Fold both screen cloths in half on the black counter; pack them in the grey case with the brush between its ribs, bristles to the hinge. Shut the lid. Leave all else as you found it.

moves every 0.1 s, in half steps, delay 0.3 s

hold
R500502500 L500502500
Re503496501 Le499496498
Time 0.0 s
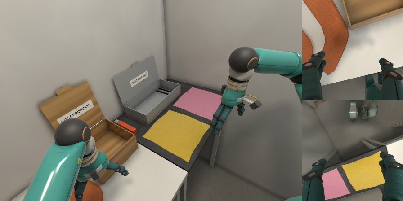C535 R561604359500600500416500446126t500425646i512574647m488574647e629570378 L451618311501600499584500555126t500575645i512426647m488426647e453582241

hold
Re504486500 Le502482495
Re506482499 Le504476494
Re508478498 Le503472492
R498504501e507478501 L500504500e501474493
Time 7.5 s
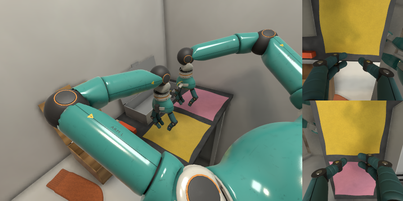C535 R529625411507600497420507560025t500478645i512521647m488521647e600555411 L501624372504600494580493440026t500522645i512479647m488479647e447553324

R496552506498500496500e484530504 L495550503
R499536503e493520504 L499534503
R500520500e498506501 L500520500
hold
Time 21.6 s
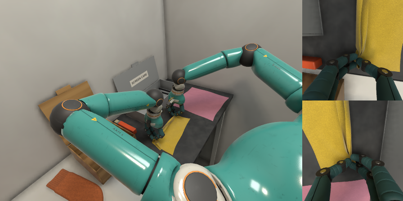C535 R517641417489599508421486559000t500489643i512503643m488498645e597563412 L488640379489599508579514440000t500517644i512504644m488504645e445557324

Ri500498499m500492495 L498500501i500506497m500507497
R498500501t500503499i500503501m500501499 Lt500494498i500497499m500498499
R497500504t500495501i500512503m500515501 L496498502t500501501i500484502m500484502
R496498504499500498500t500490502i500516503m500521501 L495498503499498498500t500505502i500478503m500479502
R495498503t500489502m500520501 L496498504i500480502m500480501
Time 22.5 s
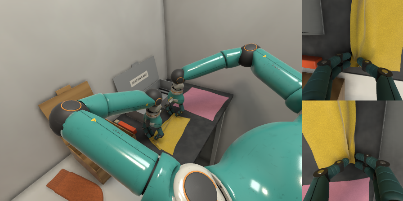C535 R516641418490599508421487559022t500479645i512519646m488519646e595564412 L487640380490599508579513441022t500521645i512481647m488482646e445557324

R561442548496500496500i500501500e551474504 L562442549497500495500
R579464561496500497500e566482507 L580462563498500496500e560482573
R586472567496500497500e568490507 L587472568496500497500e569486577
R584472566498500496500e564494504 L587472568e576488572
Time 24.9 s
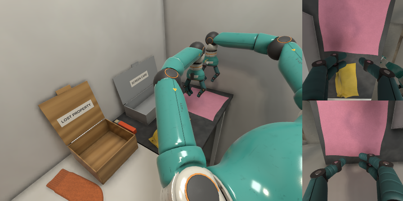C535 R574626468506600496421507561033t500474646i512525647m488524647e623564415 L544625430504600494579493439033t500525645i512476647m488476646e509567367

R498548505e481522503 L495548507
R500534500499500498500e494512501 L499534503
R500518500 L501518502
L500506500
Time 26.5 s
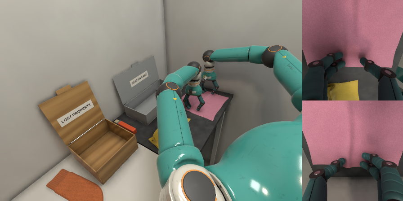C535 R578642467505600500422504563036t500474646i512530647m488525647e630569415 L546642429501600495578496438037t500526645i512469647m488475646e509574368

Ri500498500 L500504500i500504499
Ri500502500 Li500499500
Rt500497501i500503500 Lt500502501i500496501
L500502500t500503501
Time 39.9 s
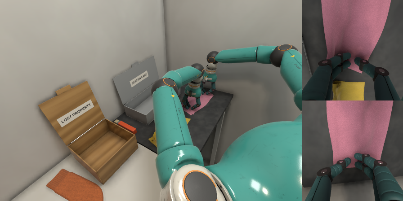C535 R574642464493600505420491559007t500487646i512512647m488512646e635569414 L543642430493600505580509440008t500513645i512488647m488488646e505570367

R499484503t500491500i500507500m500507500 L500484500t500509501i500492500m500492500
R493452508499502498500t500488500i500508500m500508500e484476499 L496452504499500498500
R480426514498502496500t500492500 L487426509498500496500t500506500
R466424526495500494500t500498500 L477424516497502495500
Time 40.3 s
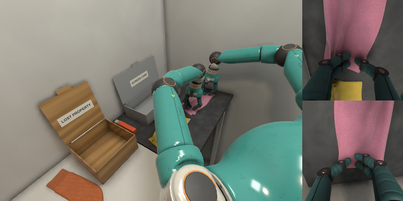C535 R575640464493600505420491560015t500483646i512515647m488515646e637569414 L543639430493600505580509440016t500517646i512485647m488485646e505569367

R455430536494500492500 L470430521494502492500
R452436539494500492500 L468438525492500493500
R460446531495500494500 L474448520495500494500
R480472514 L488472508
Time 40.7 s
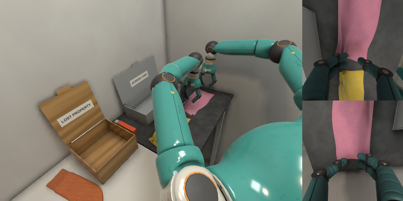C535 R569626469497600502420496560024t500478646i512520647m488520646e625564415 L539625433497600503579504439023t500521645i512480647m488480646e505564366

hold
R504500503
hold
hold
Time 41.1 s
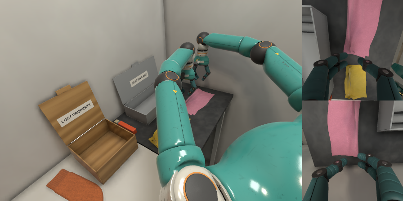C535 R564619472500600499420500560024t500479645i512520647m488520646e612564415 L536618435500600500579500439024t500521645i512480647m488480646e508564366

R481502476t500503500i500496500m500497500 L482502478t500497500i500504500m500503500
R467504452t500505500i500494500m500495500 L466502454t500495500i500506500m500505500
R459502440t500505500e518482496 L456502442t500495500
R450502431t500502499i500498499m500499499e508478494 L450502431t500498499i500502499m500501499e401464462
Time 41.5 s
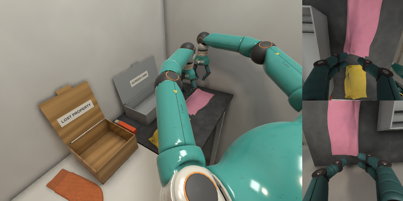C535 R563619471500600500420500560023t500479645i512519647m488519646e613563415 L535619434500600500579500439022t500520645i512481647m488481646e504563365

R441504417t500506498i500495498m500495499 L441504417t500494498i500505498m500505499
R437504408t500501500i500499500m500499500 L437504408t500499500i500501500m500501500
R434504408t500505499i500496499m500496499 L435506405t500495499i500504499m500504499
R435504409t500509497i500493498m500493498e474482493 L436506407t500502501i500498501m500499501
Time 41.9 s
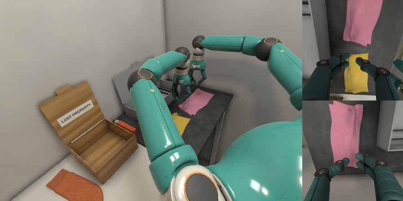C535 R552620456500600500420500560012t500485645i512514646m488515646e615559414 L524619419500600501580501440012t500515645i512487646m488485646e482555357

R435504409t500498501i500502501m500500501 L436506407m500499501
R434504408t500495502 L434504408m500499501e424490424
R434504408 L434504408e431492418
R437504408500500500500 L435504409e438494415
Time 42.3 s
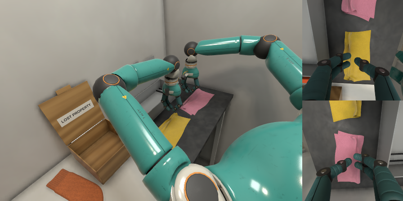C535 R536621433500600500420500560005t500489644i512511646m488511646e610556412 L508620396500600501580501440011t500514645i512487646m488486647e462552342

R438504410m500501500 L438504410
R456502439 L456502439
R482502478 L484502477
hold
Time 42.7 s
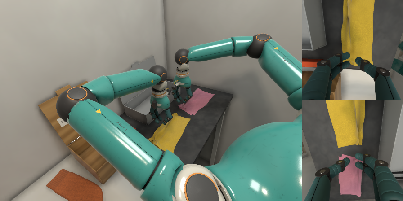C535 R525621415500600500420500560011t500485645i512514647m488513647e600554410 L496621378500600501580501440012t500515645i512486647m488486647e447551323

hold
L500500500
hold
R502502499t500502500i500498500m500498500 L500502500t500498500i500502500m500502500
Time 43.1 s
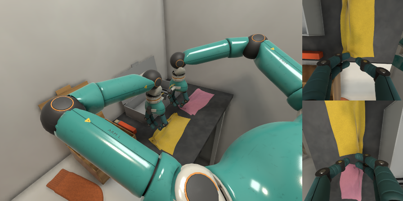C535 R522621413500600500420500560012t500485645i512514647m488514647e598554409 L494621376500600500580500439012t500515645i512486647m488486647e446551320

R511528495496500496500t500503499i500497499m500498499 L505528497496500496500t500497499i500503499m500503499
R522562487494500492500t500502500i500498500m500499500 L514562493494500492500t500499500i500502500m500502500
R523578484493498490500e498530510 L516576492493500490500t500497499i500503499m500503499
R520572486494500492500e495526507 L513572491494500492500t500500501i500500501m500500501
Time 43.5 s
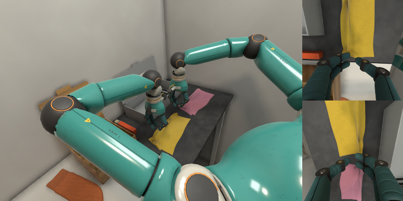C535 R524626411502600498420503560008t500487645i512512646m488512646e598555410 L495625375502600498580497439008t500513645i512488646m488488646e445552321

R513558489 L508558494m500499500
R505542497499500498500 L502544499i500499500
R498524501 L494526505e500506504
R496510502 L483510511
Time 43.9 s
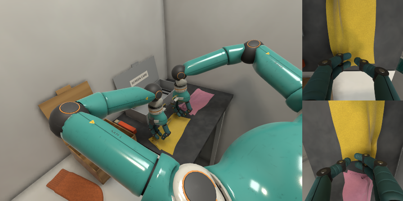C535 R528639409507600495420508560008t500487645i512512647m488513647e597561412 L498638373506600495579492440008t500513645i512488647m488488647e444560325

R496500502 L478500515
L478500515
R497500504 L478498515
R497500504 L477498516
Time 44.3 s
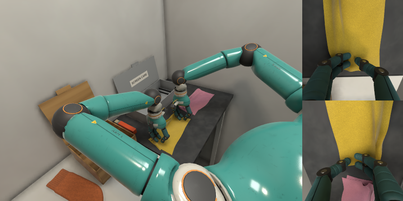C535 R527642409507600495420508560008t500487645i512512647m488513647e596563412 L494642376506600495579492440008t500513646i512488646m488488646e444561325

R496500502 L478500515
R496500502 L478500515
R496500502 L478500515
R496500502 L478500515
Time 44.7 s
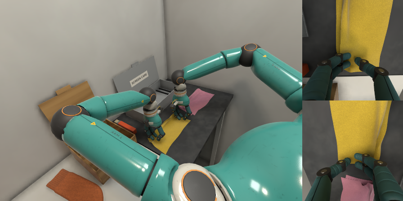C535 R527642410507600495420508560008t500487645i512512647m488513647e596563412 L490641378506600495579492440008t500513646i512488646m488488646e444562324

L485502510m500500501
R499496503t500497500i500503500m500502500 L496498504t500503500i500497501m500497501
R496462504501500502500t500492500i500508500m500507500 L505462497t500508500i500492501m500490501
R488420508503500505500m500507500 L515418490504500503500m500489500e505460482
